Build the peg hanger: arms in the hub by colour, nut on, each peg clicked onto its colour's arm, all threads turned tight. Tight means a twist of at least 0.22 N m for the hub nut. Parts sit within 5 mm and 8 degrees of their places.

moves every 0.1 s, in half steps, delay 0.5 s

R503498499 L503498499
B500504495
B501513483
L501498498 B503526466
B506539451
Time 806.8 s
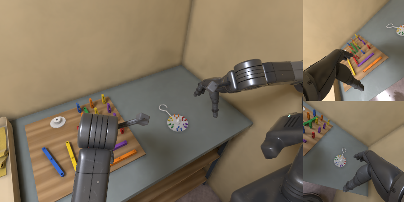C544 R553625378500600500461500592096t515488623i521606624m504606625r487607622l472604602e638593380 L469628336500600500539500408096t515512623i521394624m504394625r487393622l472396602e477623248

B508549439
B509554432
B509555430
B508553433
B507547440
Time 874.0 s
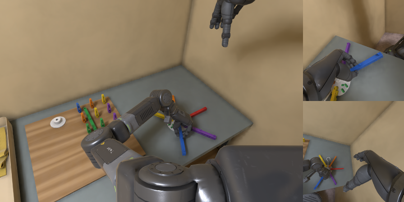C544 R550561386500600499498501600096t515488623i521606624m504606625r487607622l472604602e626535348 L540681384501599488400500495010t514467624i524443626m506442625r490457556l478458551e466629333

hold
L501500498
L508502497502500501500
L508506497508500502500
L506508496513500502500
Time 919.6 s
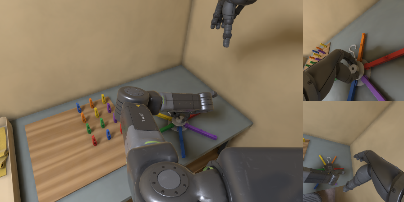C544 R551561386500600499498501600096t515488623i521606624m504606625r487607622l472604602e626535348 L540678407501600501557500418024t517473624i523435624m506433624r490459559l479460553e485605355

L494518499501562503500r500499499e506460510
L495518497501558503500e525450518
L495518497501552503500e536446522
Re500496500 L493518501502544501500e534464516
L494516504502534501500e509502504
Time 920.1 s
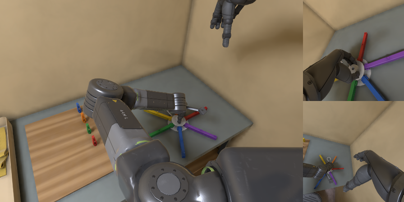C544 R550561386500600500498500600096t515488623i521606624m504606625r487607622l472604602e626534348 L540678406501600500463500407024t519473623i524435624m506433624r490458557l478459551e468594350

L494516504502532501500e484546492
L496516500502532501500e470572484
L496516500502534501500e472578480
L495516497502532501500e480572482
L496516498500532500500e490566484
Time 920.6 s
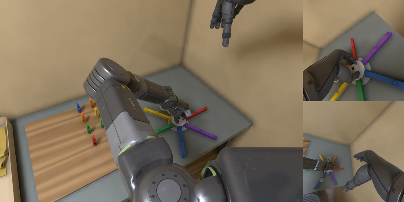C544 R550561386500600500498500600096t515488623i521606624m504606625r487607622l472604602e626535348 L539678406500600499426500433024t519473623i524435624m506433624r490458556l478458551e473581354

L496516498500542500500e502570487
L497516501501566503500e524586491
L496516498502590501500e551580504
L496518498500606500500
L497518496500614500500
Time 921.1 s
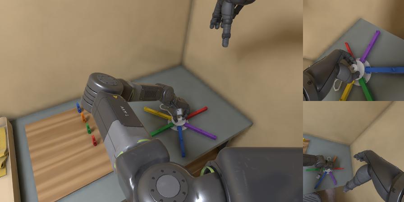C544 R550561386500600499498501600096t515488623i521606624m504606625r487607622l472604602e626535348 L539678406500600500411500454024t519472623i524434624m506433624r490458556l478458551e468593351

L500516496500600500500
L502516496500576500500
L502516496500548500500
hold
hold
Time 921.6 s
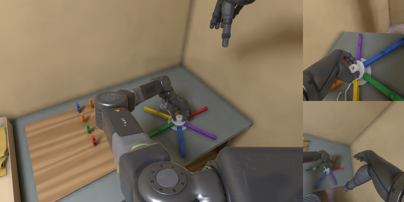C544 R550561386501600499498501600096t515488623i521606624m504606625r487607622l472604602e626535348 L539678407500600500400500509024t519472623i524434624m506432624r490458556l478458551e476608351

hold
Lt498495499i500502500
Lt500499500i500501500m500501500
Lt500501500i500499500m500499500
Lt500501500i500498500m500498500
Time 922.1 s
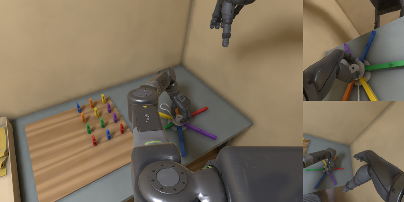C544 R550561386500600499498501600096t515488623i521606624m504606625r487607622l472604602e626535348 L539678407500600500420500560024t519472623i524434624m506432624r490458556l478458551e497608357

Lt500502500i500497500m500497500
Lt500503500i500496500m500496500
Lt498507501i500492501m500493501r500501502l500501501
Lt496510502i500490502m500492502r500503503l501502505
Lt495511502i500489502m500492502r500502506l500501504
Lt494512502i500489502m500493502r500501504l501502504
Lt494512502i500489502m500494502r500500503l500501504
L498516495502502501500t494512501i500491501r500500502l501501504
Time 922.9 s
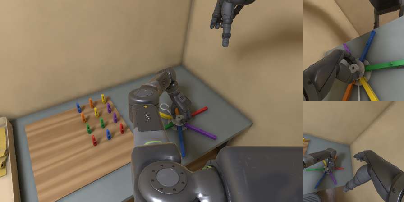C544 R550561386500600499498501600096t515488623i521606624m504606625r487607622l472604602e626535348 L539679407500600500420500560026t520473622i524433623m506430624r490458556l478458551e497608357

L497514496t495511501m500496501r500500502l500499503
L498506499t495510501i500501500r500500502l500500502
L497496501500498500500t499504501m500499501r500500503
L500492500500494500500t501499500i500505500m500501501
L501490498500482500500t503495499i500500499m500501500
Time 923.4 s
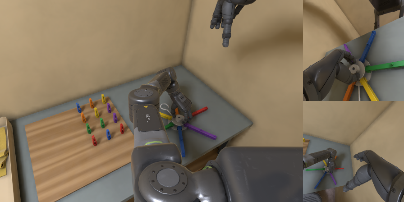C544 R550561386500600499498501600096t515488623i521606624m504606625r487607622l472604602e626535348 L539678407500600500420500560041t516480624i523424626m506423625r490460562l478461557e497608357

L502492496500452500500t503490499i500503499m500504499r500499499l501499499e428494484
L499494497500420500500t502487498i500505499m500506498r500500497l501500497e395494470
L499496497501396498500t501500500i500502500m500501500r500500501l501500500
L501498498503388499500t500504500l500500501e393480460
L501498498501402498500
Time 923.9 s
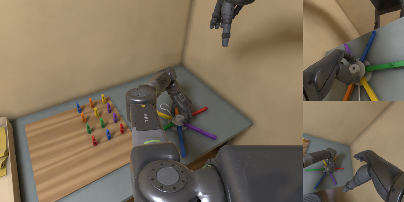C544 R550561387500600499498501600096t515488623i521606624m504606625r487607622l472604602e626535348 L539678407500600500419500558047t513485625i524422626m506423626r490460566l478461560e495608356

L503496499501420498500e451458486
L503498499501432498500
L504496497500436500500
L504496497500442500500e498446510
L504496497500446500500
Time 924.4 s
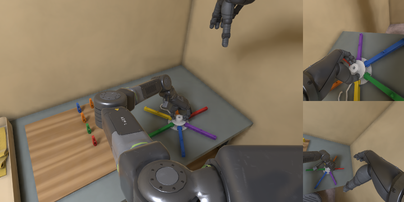C544 R550561386501600499498501600096t515488623i521606624m504606625r487607622l472604602e626534348 L539677407499600500400499490040t515480624i524425625m506425625r491460566l479461559e473606350

L502498496501448498500
L502498496501448498500e500502500
L501500498500444500500
L503498499500426500500
L502498501500408500500
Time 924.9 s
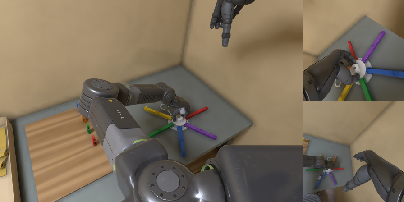C544 R550561387500600499498501600096t515488623i521606624m504606625r487607622l472604602e626534348 L539677407499600500420499441042t515481624i524425625m506425625r490460566l479461560e466595349

L504496502502392501500e540550510
L504496502502384501500
L504496502502376501500e586538530
L502500501500372500500
L503498499500372500500e607534527
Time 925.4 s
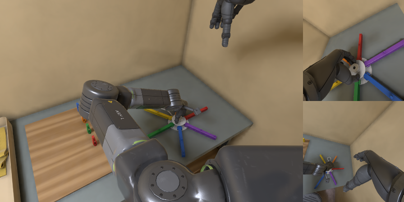C544 R550561386500600499498501600096t515488623i521606624m504606625r487607622l472604602e626534348 L539677407500600499459499409042t515481624i524424625m506425625r490460566l479461560e466596349

L502500496499372502500
L502498496499372502500
L502500496497372501500e619524506
L502498496498376499500
L502500496499384502500t500499500i500501500m500501500e611486504
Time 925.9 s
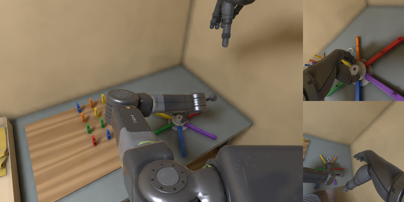C544 R550561387500600499498501600096t515488623i521606624m504606625r487607622l472604602e626534348 L539677408501600501553500415042t515481624i524424625m506425625r490460566l479461560e480607353

L502500496499408502500t500495500i500506500m500505500
L500496500502440501500i500510500
L499502497500470500500t500496500i500505500m500505500
L497508496t500497500i500505500m500505500
L497514496500500500500t500497500i500499500m500505500
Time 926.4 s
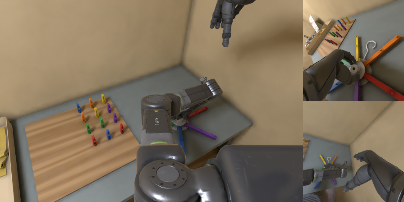C544 R550561386500600499498501600096t515488623i521606624m504606625r487607622l472604602e626534348 L539677408500600500600500503042t515481624i524424625m506425625r490460566l479461560e507614355

L497516496501504498500t500497500m500499500
L497518496501524498500t500496500m500499500
L497518496500550500500t500498500i500501500m500502500r500500499e450508503
L496518498499584502500t500495499i500504499m500504499r500500498l500500499e422504505
L496518498497608501500t500490498i500506499m500506499r500500497l500500497e405496504
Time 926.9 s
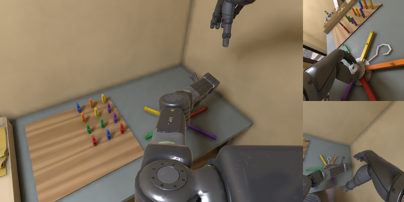C544 R550561386500600499498501600096t515488623i521606624m504606625r487607622l472604602e626534348 L540678407499600500592501540029t515476624i524432625m506431625r490460566l479461560e521611355

L495518497497622501500t500489498i499506499m500506499r500500497l501500497e394490500
L495518496497628501500r500500497e391480497
L497518496499628502500m500505499r500500497l501499498e393474491
L497518496498628504500i500504499r500500497l500500498e396468486
L495518496498630504500e399470479
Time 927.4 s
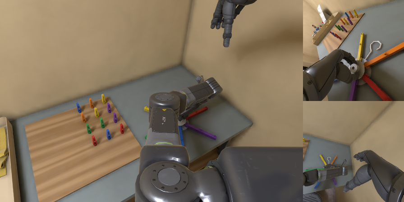C544 R551561386500600499498501600096t515488623i521606624m504606625r487607622l472604602e626535348 L540678408500600501600500504028t516475624i524433625m506432625r491460565l479461559e513611356

L495518496498630504500t500489498m500505499r499500497l500500498e404468474
L494518495501630503500e414466472
L494518495501628503500e430462475
L494518495501608503500r500499498l500499498e458462487
L495518496501582503500e480466495
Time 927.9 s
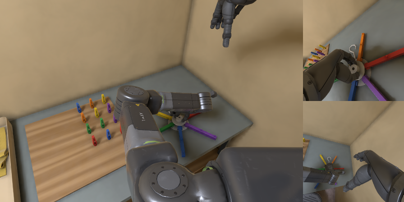C544 R550561386500600499498501600096t515488623i521606624m504606625r487607622l472604602e626535348 L540678408501600501554500416025t517475624i523435625m506434625r491460561l479460555e487605356

L495518496502560501500e498468504
L495518496502554501500e513462510
L494518495502552501500r500498499l500499499e524460516
L493518497501548503500e523474513
L494518499502542501500e509500504
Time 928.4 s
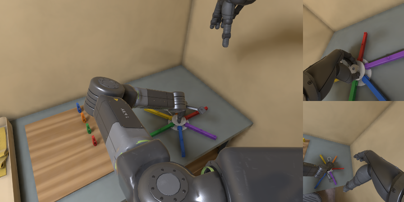C544 R550561386500600499498501600096t515488623i521606624m504606625r487607622l472604602e626535348 L540679407500600499461500408024t519475624i524436625m506435625r490460558l478460552e470595351

L496518500502538501500
L494518499502536501500
L494518499502536501500
L494516499502536501500e479576479
L494516499500536500500e487572481
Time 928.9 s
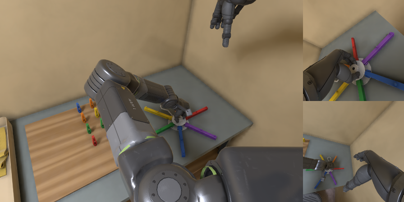C544 R550561386500600499498501600096t515488623i521606624m504606625r487607622l472604602e626535348 L540679407500600500429500430024t519474624i524435625m506435625r490458556l478458551e473583353

L494516499500546500500e500578482
L496516500502570501500e527586491
L496518498502592501500e558582503
L495518497500606500500
L495518497500610500500
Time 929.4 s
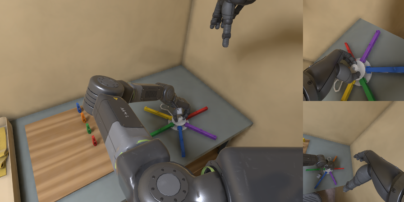C544 R550561386500600499498501600096t515488623i521606624m504606625r487607622l472604602e626534348 L540679407499600500410499456024t520474624i524435625m506435625r490458556l478458551e469594351

L497518496500598500500
L497518496500576500500
L499518497500546500500
L497518496500522500500
hold
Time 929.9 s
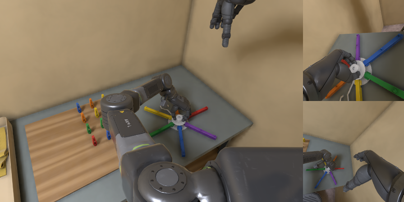C544 R550561386501600500498501600096t515488623i521606624m504606625r487607622l472604602e626535348 L539679407500600500402500519024t520473624i524434625m506435625r490458556l478458551e478609351

hold
hold
Lt498494499i499503500m500503499
Lt499499500i500501500m500501500
L499516497t500501500i500499500m500499500
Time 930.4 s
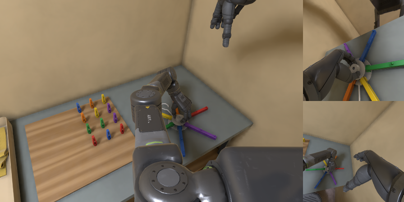C544 R550561386500600499498501600096t515488623i521606624m504606625r487607622l472604602e626535348 L539679407500600500420500560024t520473624i524434625m506434625r490458556l478458551e499609357

Lt500502500i500498500m500498500
Lt500503500i500497500m500497500
L497516496i500496500m500497500
Lt498508501i500492501m500491501r500501502l500501501
Lt495510501i500490501m500490501r500503503l501503503
Lt494512501i500489501m501489501r500502506l501502505
Lt493513501i500489501m501491501r500501504
Lt493512501i500490501r500500503l500500502
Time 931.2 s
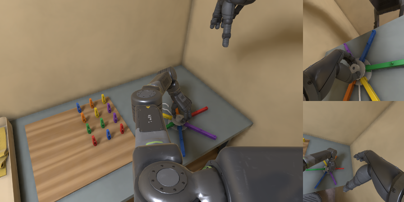C544 R550561386500600499498501600096t515488623i521606624m504606625r487607622l472604602e626535348 L539679408500600500420500560026t521474623i524434624m506433624r490458556l478458551e500609357

Lt493511501r500500502l500500502
L497514496t495509501i500493501m500495501r500500504l500500504
L496504498t499500500i500501500m500499500
L496496498500500500500t502489499i500508500m500504500r500499501l501500501
L498492499500494500500t504480497i499512499m499510499r500500497l501500497
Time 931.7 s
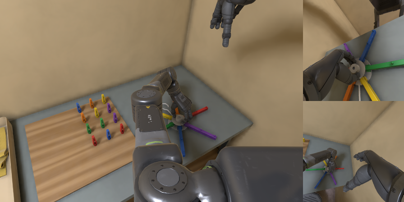C544 R550561386500600499498501600096t515488623i521606624m504606625r487607622l472604602e626535348 L539679408500600500420500560039t518479623i524426624m506424624r490460561l479461555e500609357

L500490500501480498500t503479496i499511499m499512498l501500497
L501490498501450498500t501507501i501500500m500500501r499500500l501500500e421498485
L500494496500420500500t500515502i501497500m500497501r500500502l500500502
L498494495500396500500t500517502i500497500m501496501r500500502
L499498497501390498500t500506500m500499500r500500502l500500502e388486460
